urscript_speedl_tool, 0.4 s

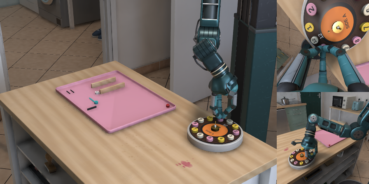R 278 806 1420, 0 100 -1, -92 0 39, 0, tips 0 -7 153, 7 4 153, -6 4 153. Base. Camera 860, -1 45 89, 100 2 0

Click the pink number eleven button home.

speedl(in_tool([0.024, -0.080, -0.025, 0.00, -0.01, -0.15]), a=5)
rq_move(144)
set_thumb([0.000, 0.078, -0.080])
set_index([-0.084, -0.047, -0.124])
set_middle([0.084, -0.051, -0.128])
set_base([0.000, 0.000, 0.000])
